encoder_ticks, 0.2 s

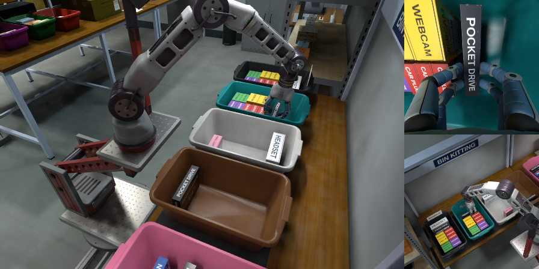R joints -33 40 88 5 58 31, 763 341 100, -11 1 -99, 99 -1 -11, 27, tips 18 -21 146, 18 22 146, -18 21 146, -18 -21 146. Torso joints 448. Base. Camera 836 -613 731, -31 70 -64, 92 40 0
1675,2500,3044,2100,2704,2396,27,18,-21,146,18,22,146,-18,21,146,-18,-21,146,448,0,0,2048

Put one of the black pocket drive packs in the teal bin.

1675,2500,3044,2100,2704,2396,30,18,-23,146,18,24,146,-18,23,146,-18,-23,146,448,0,0,2048
